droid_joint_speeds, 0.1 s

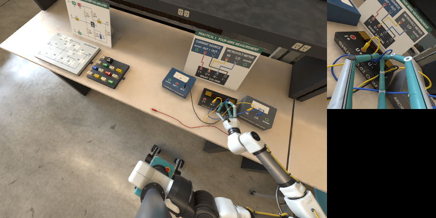R joints 121 73 -114 131 -151 35 -30, 644 -169 79, 86 37 -35, 45 -87 18, 8, tips 0 -14 198, 5 6 197, -6 6 197. Torso joints 232. Base. Camera 159 18 849, 32 18 -93, 48 -88 -1

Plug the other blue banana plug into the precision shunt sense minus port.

[0.14, -0.18, 0.02, -0.02, 0.41, 0.37, -0.01, 0.84, 0.000, -0.014, 0.002, 0.017, 0.009, 0.004, -0.023, 0.007, 0.000, 0.000, 0.000, 0.000, 0.00]
